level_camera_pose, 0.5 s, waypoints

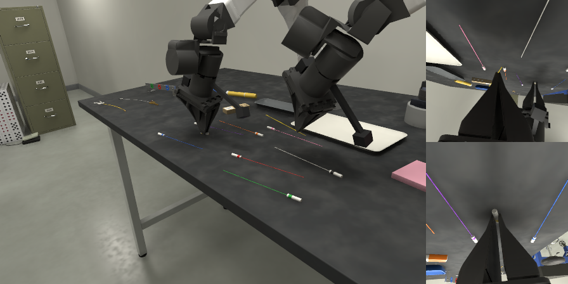R -42 276 697, -33 91 25, -58 1 -82, 5. L 164 239 577, -29 72 63, -91 -1 -40, 0. Camera 1142, -3 41 91, 100 8 0
R490569424467591525442501418005 L541560394471572563409499460000

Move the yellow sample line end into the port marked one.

R490570424468591526437500422004 L541560394471572564408499460000
